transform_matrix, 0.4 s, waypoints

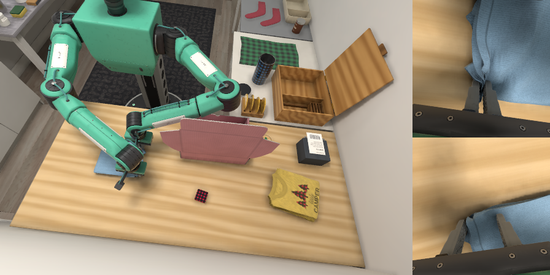R 656 150 31, 0 -21 -98, 1 -98 21, 52. L 520 149 19, 4 -11 -99, 0 -99 11, 7. Base. Camera 876 444 888, -46 1 -89, -11 99 7
right matrix: 1.000 0.006 -0.001 0.656 0.006 -0.977 -0.212 0.150 -0.002 0.212 -0.977 0.031; gripper: 0.052
left matrix: 0.999 0.000 0.045 0.520 0.005 -0.994 -0.113 0.149 0.045 0.113 -0.993 0.019; gripper: 0.007
base: 0.000 0.000 0.000

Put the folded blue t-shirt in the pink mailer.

right matrix: 1.000 0.008 0.001 0.656 0.008 -0.962 -0.273 0.157 -0.001 0.273 -0.962 0.027
left matrix: 0.999 0.001 0.044 0.520 0.006 -0.993 -0.114 0.148 0.044 0.114 -0.993 0.015; gripper: 0.004
